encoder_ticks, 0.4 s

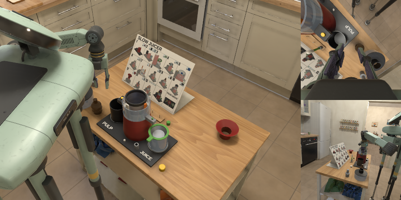R joints -64 103 61 135 50 99 -97, 473 -54 231, -17 -6 -98, -30 95 -1, 40. Torso joints 618. Base. Camera -441 -549 1100, 69 19 -70, 26 -97 -1
1325,3214,2741,3585,2616,3172,947,40,618,0,0,2048

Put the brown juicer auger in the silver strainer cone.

1223,3176,2904,3562,2685,3152,1120,40,618,0,0,2048
